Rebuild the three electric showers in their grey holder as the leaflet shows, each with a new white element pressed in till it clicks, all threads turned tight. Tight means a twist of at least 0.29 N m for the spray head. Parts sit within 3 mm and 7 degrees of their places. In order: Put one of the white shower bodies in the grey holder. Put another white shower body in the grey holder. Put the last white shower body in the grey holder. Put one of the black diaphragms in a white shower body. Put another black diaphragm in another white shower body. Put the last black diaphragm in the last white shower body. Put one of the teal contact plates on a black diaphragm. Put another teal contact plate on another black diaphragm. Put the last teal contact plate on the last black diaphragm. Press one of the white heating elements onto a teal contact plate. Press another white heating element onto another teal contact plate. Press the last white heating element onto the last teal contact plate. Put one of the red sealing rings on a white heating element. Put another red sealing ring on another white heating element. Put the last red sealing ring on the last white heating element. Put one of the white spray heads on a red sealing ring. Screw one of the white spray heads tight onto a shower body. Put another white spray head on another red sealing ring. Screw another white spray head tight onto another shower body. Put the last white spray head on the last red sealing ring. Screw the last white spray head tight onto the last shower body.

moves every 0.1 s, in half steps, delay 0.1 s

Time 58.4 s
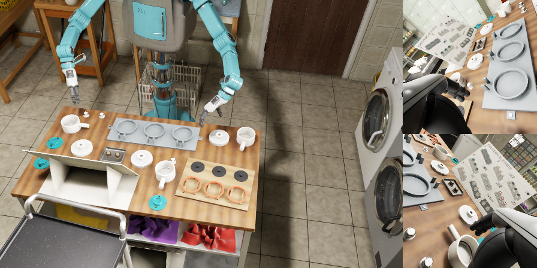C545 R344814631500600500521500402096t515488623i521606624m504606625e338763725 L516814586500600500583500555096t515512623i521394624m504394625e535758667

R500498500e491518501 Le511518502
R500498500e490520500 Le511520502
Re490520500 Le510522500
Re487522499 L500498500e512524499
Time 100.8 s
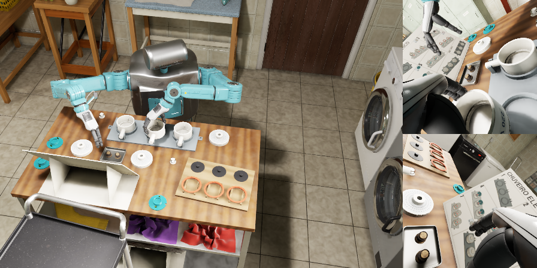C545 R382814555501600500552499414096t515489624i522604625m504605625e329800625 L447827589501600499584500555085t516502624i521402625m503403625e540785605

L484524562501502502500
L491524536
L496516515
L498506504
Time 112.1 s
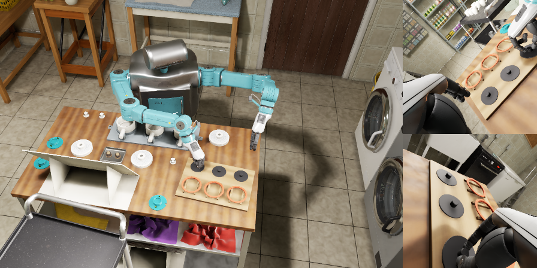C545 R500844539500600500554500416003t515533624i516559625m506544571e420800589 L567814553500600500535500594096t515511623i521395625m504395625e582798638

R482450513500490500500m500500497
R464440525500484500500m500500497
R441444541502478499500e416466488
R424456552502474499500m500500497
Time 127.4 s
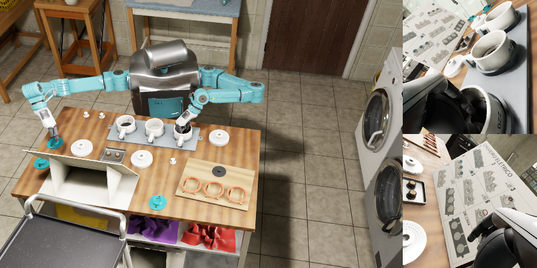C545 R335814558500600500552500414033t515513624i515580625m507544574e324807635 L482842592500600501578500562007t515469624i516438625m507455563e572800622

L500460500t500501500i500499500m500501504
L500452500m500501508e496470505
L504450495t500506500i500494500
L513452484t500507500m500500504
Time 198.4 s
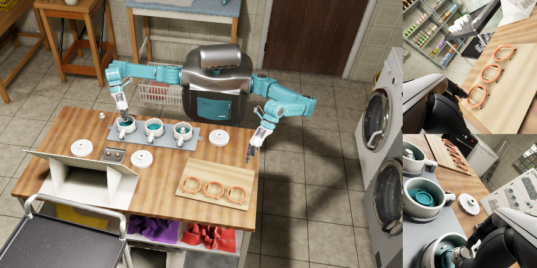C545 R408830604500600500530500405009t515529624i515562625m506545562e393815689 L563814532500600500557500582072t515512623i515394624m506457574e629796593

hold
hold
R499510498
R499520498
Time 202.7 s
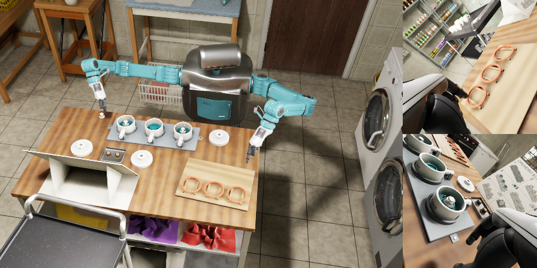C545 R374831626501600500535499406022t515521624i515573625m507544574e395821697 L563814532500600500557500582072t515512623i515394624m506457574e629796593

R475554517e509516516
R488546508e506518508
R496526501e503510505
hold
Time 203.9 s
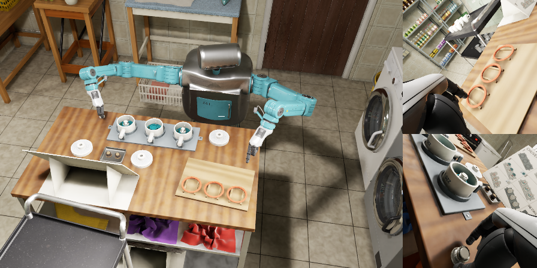C545 R371846629500600500535500406022t515521624i515573625m507544574e398825702 L563814532500600500557500582072t515512623i515394624m506457574e629796593

hold
Rt500502500i500497500
Rt500508500i500491500
Rt500511500i500488500
Rt500511500i500489500
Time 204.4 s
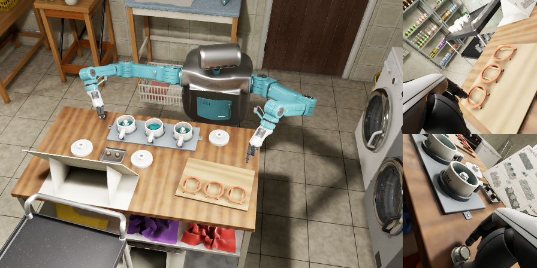C545 R371846629500600500535500406016t515525624i515568626m507544574e398825702 L563814532500600500557500582072t515512623i515394624m506457574e629796593

Rt500503500i500494500
Rt501509497i502488496m500500498
Rt502521492i504476490m500500497
Rt504532486i506468484
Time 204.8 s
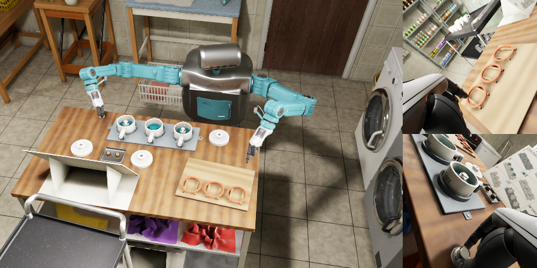C545 R371846629500600500535500406010t515528624i515562625m507544573e398825702 L563814532500600500557500582072t515512623i515394624m506457574e629796593

R500498500i506471486m500500497
R502486499t504533486i506470485m500500497
R502470499500498500500m500500497
R506452498t503526491i505475490m500500497
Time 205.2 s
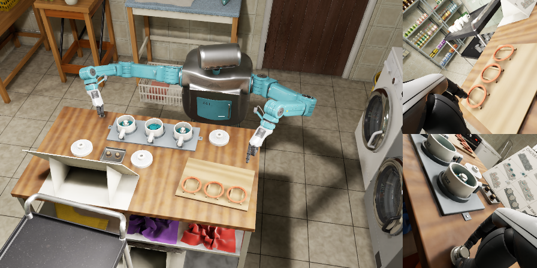C545 R371843629500600500536500407008t515529624i515562625m507544570e397824701 L563814532500600500557500582072t515512623i515394624m506457574e629796593

R514438495t502518495i503482494m500500497
R531432486500498500500t501515496i502486495m500500497
R551436479m500500497e490486478
R572454470500496500500m500500497e493492483
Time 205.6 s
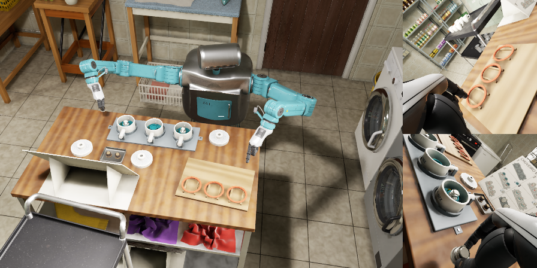C545 R376831627500600500537500407010t515528624i515562625m507544567e396821698 L563814532500600500557500582072t515512623i515394624m506457574e629796593

R587474464500496500500t502518495i503484495m500500497e495498486
R593490462500496500500t502521493i503480493
R595496461499496498500t503524492i504477491m500501498
R595498461501496497500t503527490i505474489
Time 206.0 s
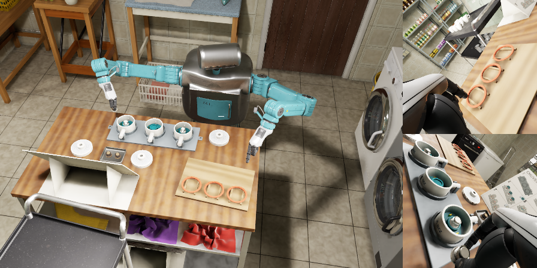C545 R394826619499600500539501408009t515529624i515562625m507544563e395820695 L563814532500600500557500582072t515512623i515394624m506457574e629796593

R595498461501496497500t504529488i506471487
R596498460499496498500t504532486i506468485
R596498460499496498500
R595498461499496498500
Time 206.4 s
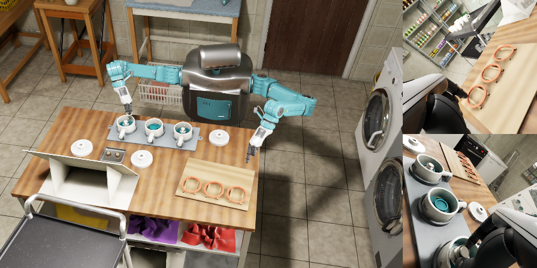C545 R417825610499600501542501409009t515530624i516562625m507545562e393815689 L563814532500600500557500582072t515512623i515394624m506457574e629796593

R595498461499496498500t504531487
R595498461499496498500
R589500463499496498500
R576506469
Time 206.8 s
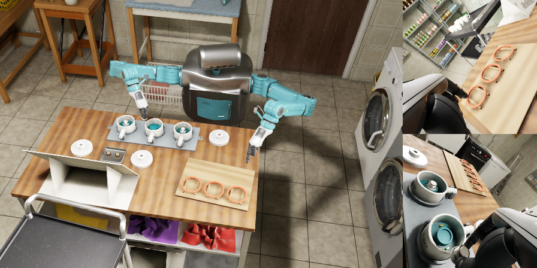C545 R434825603500600500544500410009t515530624i516563626m507545562e391810681 L563814532500600500557500582072t515512623i515394624m506457574e629796593

R559514476499498498500
R534524486
R513530494t503525491i504474489
R502520499t502517495i503481493m500500499
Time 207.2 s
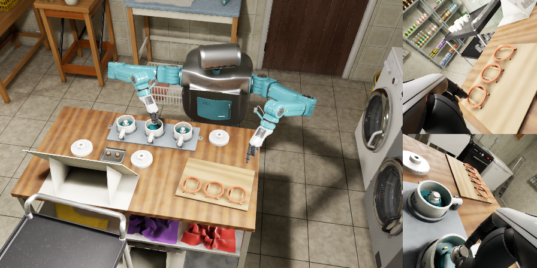C545 R445829599500600500545500411009t515530624i516563626m507545562e391806672 L563814532500600500557500582072t515512623i515394624m506457574e629796593

Rt502513496i502484495
Rt502514496
Rm500500501
R497502499
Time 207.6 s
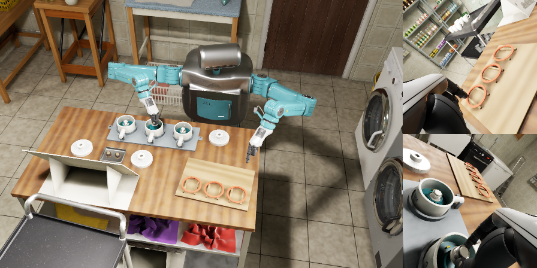C545 R445830599500600500545500411010t516529624i516563626m507545562e391806673 L563814532500600500557500582072t515512623i515394624m506457574e629796593

R494510499
R491520497
R493522497
R497520499
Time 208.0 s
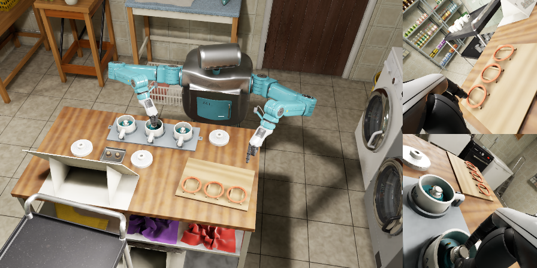C545 R444833598500600500545500411010t516529624i516562626m507545562e391807674 L563814532500600500557500582072t515512623i515394624m506457574e629796593

R500518500
R500516500
R500512500
R500512500t501517495i502483494
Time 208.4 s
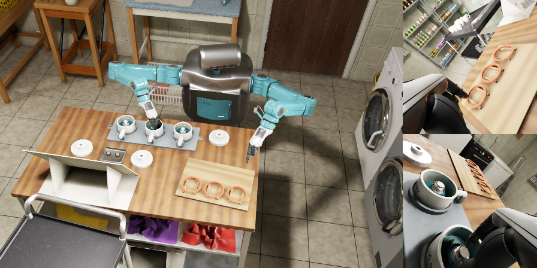C545 R444836598500600500545499411010t516529624i516562626m507545563e391808675 L563814532500600500557500582072t515512623i515394624m506457574e629796593

R500514500t502520494i503480493
R500516500501500502500t502524492i504477491
R500520500t503527490i505475489
R500520500t503530488i505472487
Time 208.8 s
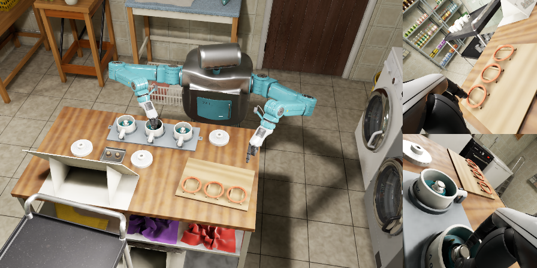C545 R444837598500600499545499411009t515529624i515561625m507545563e390809675 L563814532500600500557500582072t515512623i515394624m506457574e629796593

R497520499t503532487i506469485
R498522501
hold
hold
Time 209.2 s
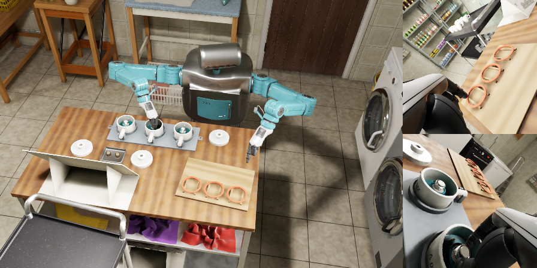C545 R444837598500600499545499411009t515529624i516561625m507545563e391809675 L563814533500600500557500582072t515512623i515394624m506457574e629796593

R500510500
R500502500t502524491i504476490
R498500501t501509498i501491498
Rt500499500i499500500
Ri499501500
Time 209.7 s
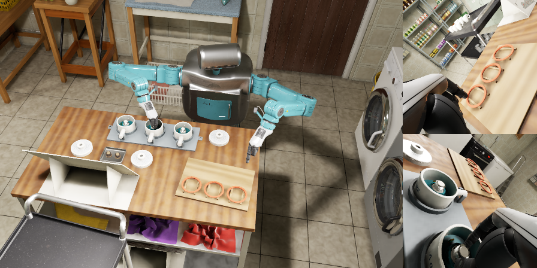C545 R444836598500600500545500411010t516529624i517562626m507545563e391809675 L563814532500600500557500582072t515512623i515394624m506457574e629796593

Rt500498499i500501499
R500502500t500498499i500501499
Rt500496500i499503500
Ri499503500
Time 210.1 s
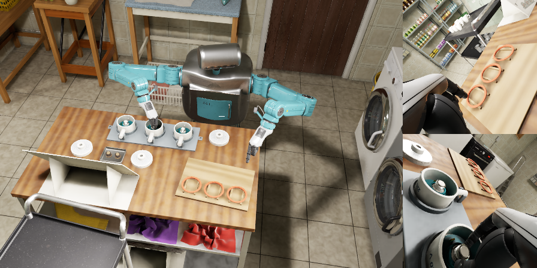C545 R444837598500600500545500411014t515526623i516565625m507545563e390809675 L563814532500600500557500582072t515512623i515394624m506457574e629796593

R500498500t500498500 L498502497
R500484500i500502500m500499505 L493510486500498500500
R498468497t500498500i500504500m500499506 L485520471500496500500
R492462488t500493501i500510500m499500506 L474530455500490500500
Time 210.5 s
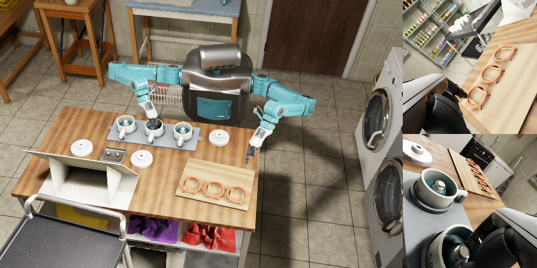C545 R444835598500600500545500411017t515524624i515567625m507545563e390808675 L563815531500600500557500582072t515512623i515394624m506457574e628796592

R481464476500502500500t500487501i500514500m499500506 L467540442502486499500
R465468461500504500500t500483500i500517500m499499505 L462546431500484500500
R451468447500506500500t500481500i500518500m500499505 L459550426500480500500
R443470435500508500500t500481500i500519500 L458552425498478501500
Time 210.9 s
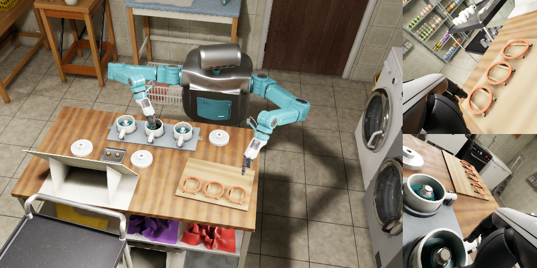C545 R438827592500600500544500410039t515510624i515584625m506544572e391805668 L555823518500600501548499588072t515512623i515394624m506457574e615798584

R439472430500510500500t500482499i500518499 L459552426497480499500e425508469
R438474428500512500500t500487498i500512498 L463550433497482499500
R437474430498512501500e508478455 L469546441497486499500
R435474428498510501500e511476453 L478540457498490501500
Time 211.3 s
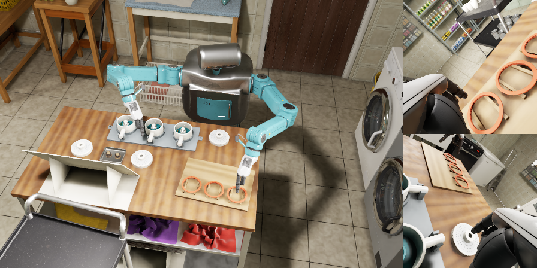C545 R427821579501600501538500407068t515491624i515604624m506544574e392803661 L548833504500600501536499593072t515512623i515394624m506457574e603800580

R437474430498510501500e514478449 L485530474498494501500
R443478435499508503500e516480450 L494518487
R450480442499506503500e517480454
R463482457498506501500
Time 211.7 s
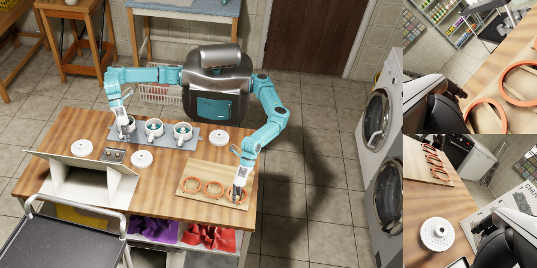C545 R413816563501600501531501405070t515488623i515602625m506544574e396797648 L544840498500600500532500595072t515512623i515394624m506457574e595803578

R472490471 L501500502
R486496483
hold
L500500500
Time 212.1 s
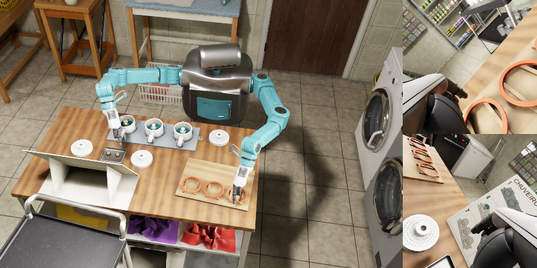C545 R408814557501600501529500404070t515488623i515602625m506544574e397795644 L544839498500600500532500595072t515512623i515394624m506457574e596803578

hold
hold
hold
hold
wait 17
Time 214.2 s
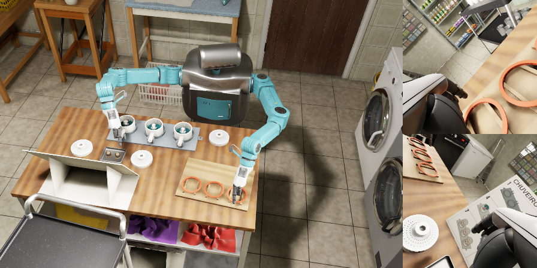C545 R408814557500600500529500404071t515488623i515604624m506544574e397795644 L544839498500600500532500595072t515512623i515394624m506457574e596803578

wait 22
L499514498
L499526498
L499528498
L502520499
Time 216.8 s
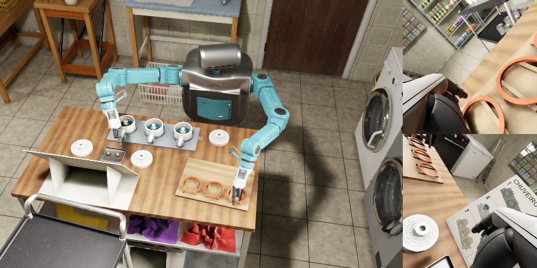C545 R408814557500600500529500404071t515488623i515604624m506544574e397795644 L544844498500600500532500595072t515512623i515394624m506457574e596805578

hold
L500504500
hold
Lt500490502i500505502
Li500510502
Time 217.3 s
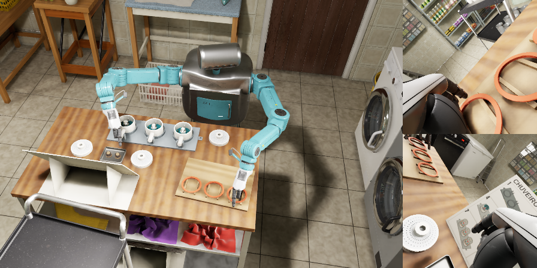C545 R408814557500600500529500404071t515488623i515604624m506544574e397795644 L544845498500600500532500595070t515511623i515395624m506457574e596806578

hold
Lt500496500
Lt500496501i500503501
Lt500490502i500508502m500500497
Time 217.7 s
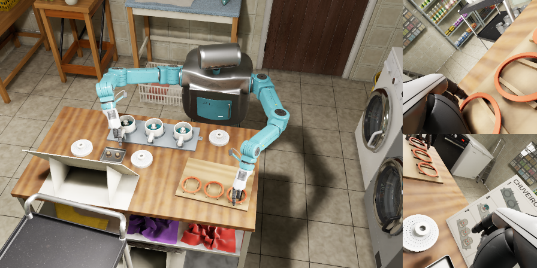C545 R408814557500600500529500404071t515488623i515604624m506544574e397795644 L544845498500600500532500595061t515505624i515402625m506457574e596806578

Lt501486502i501513503
Lm500500497
Li501513502m500500497
Lt500487501i500514502m500500497
Lm500500497
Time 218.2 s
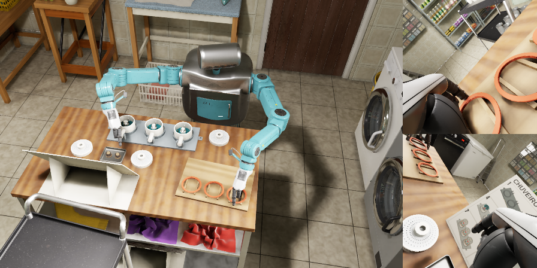C545 R408814557500600500529500404071t515488623i515604624m506544574e397795644 L544845498500600500532500595059t515503625i515402626m506456569e596806578

Li500513502m500500497
L501492502
L499480503m500500497
L490468514500504500500
L477462533500510500500m500500497
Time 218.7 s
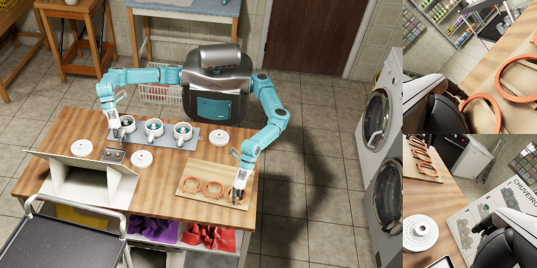C545 R408814557500600500529500404071t515488623i515604624m506544574e397795644 L544842498500600500532500595059t515503625i515402626m506456566e596804578

L463466555500516500500
L450476576500522500500
L444484588502528499500m500499499e525488507
L440488593502530499500e519488506
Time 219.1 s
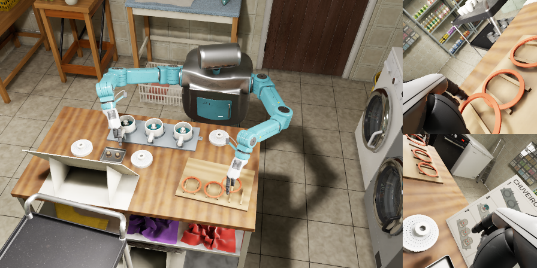C545 R408814557500600500529500404071t515488623i515604624m506544574e397795644 L535836511500600500544500590059t515503625i515402626m506456564e601802579

L440490593500532500500e508492502
L439492591501534502500e503498501
L439490591503536501500e498496501
L440490593503538501500
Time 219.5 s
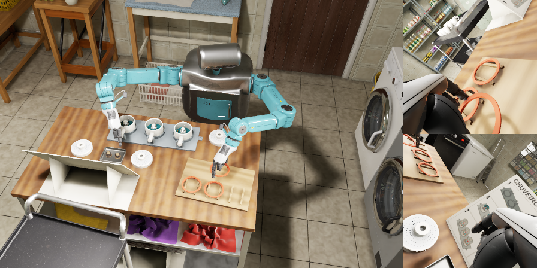C545 R408814557500600500529500404071t515488623i515604624m506544574e397795644 L523834531500600500564500577059t515503625i515402626m506455563e603800580

L440490593500538500500
L439490591500536500500
L439490591502536499500
L439490591503536501500
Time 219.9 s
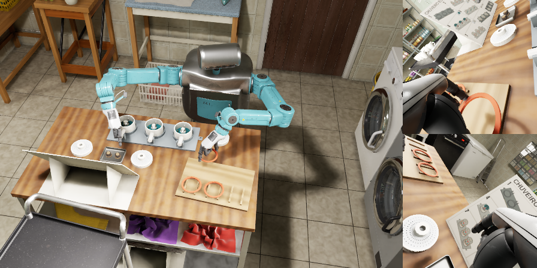C545 R408814557500600500529500404071t515488623i515604624m506544574e397796644 L511832548500600499581500559059t515503625i515402626m506455563e600800579

L440490593503536501500e463492496
L440490593501536502500e459490497
L439490591500532500500e453488499
L441492590500530500500
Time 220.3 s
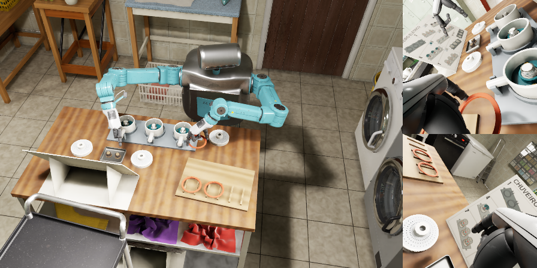C545 R408814557500600500529500404071t515488623i515604624m506544574e397796644 L497830570500600500594500533059t515503625i515402626m506455563e589798578

L442492589500528500500
L448496583501524502500
L456502567501518502500
L469510546501512502500
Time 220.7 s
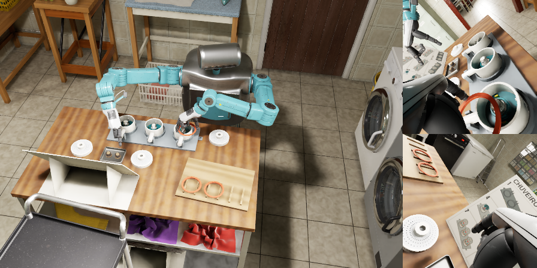C545 R408814557500600500529500404071t515488623i515604624m506544574e397795644 L485828588500600500599500515059t515503625i515402626m506455563e578797579

L482512527500508500500
hold
hold
hold
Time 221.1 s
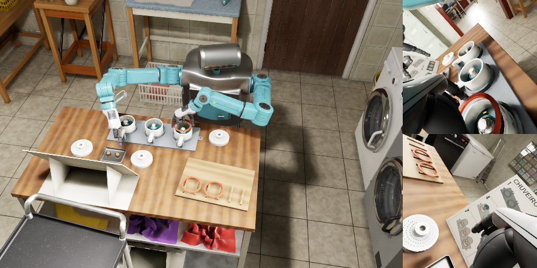C545 R408814557500600500529500404071t515488623i515604624m506544574e397796644 L482830593500600500600500510059t515503625i515402626m506455563e575797579

hold
hold
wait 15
L500512500
L500522500
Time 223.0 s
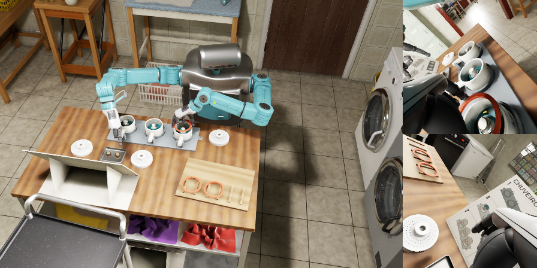C545 R408814557500600500529500404071t515488623i515604624m506544574e397795644 L482831592500600500599500510059t515503625i515402626m506455563e575798579

L502522499
L502518499
hold
hold
